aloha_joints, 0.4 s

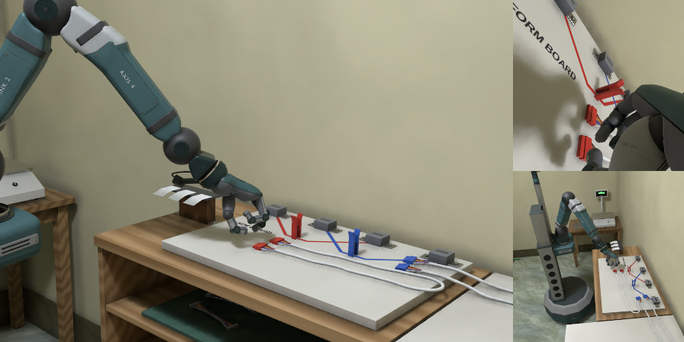R joints 54 22 121 -9 -30, 378 -447 50, -12 -35 -93, 86 -50 8, 3, tips 17 34 107, 18 60 108, 6 44 74. Torso joints 478. Base. Camera -754 -1106 505, 84 48 -24, 50 -86 2
[0.945, 0.389, 2.110, -0.164, -0.525, 0.03, 0.017, 0.034, 0.107, 0.018, 0.060, 0.108, 0.006, 0.044, 0.074, 0.478, 0.000, 0.000, 0.000]

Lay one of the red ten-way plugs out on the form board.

[0.927, 0.407, 2.175, -0.380, -0.860, 0.26, 0.016, 0.019, 0.107, 0.016, 0.075, 0.107, 0.006, 0.044, 0.074, 0.478, 0.000, 0.000, 0.000]
